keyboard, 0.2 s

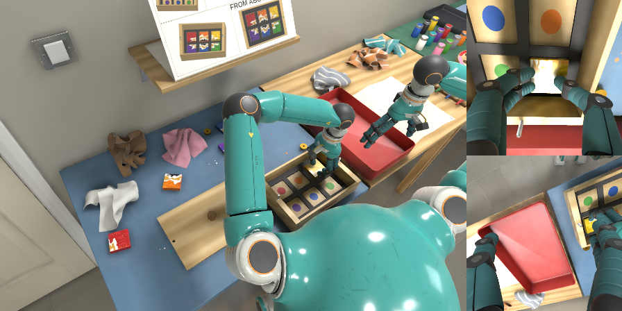R 480 666 617, 0 100 0, -97 0 -26, 126, tips 0 -75 146, 12 74 147, -12 74 147. L 311 822 622, -2 100 2, -56 -2 83, 25, tips 0 22 145, 12 -21 146, -12 -20 147. Base. Camera 862, 3 78 63, 100 -3 0

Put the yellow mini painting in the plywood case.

L> r5 s1 z30 thumb 0 17 0 index 0 -17 0 middle 0 -21 -1
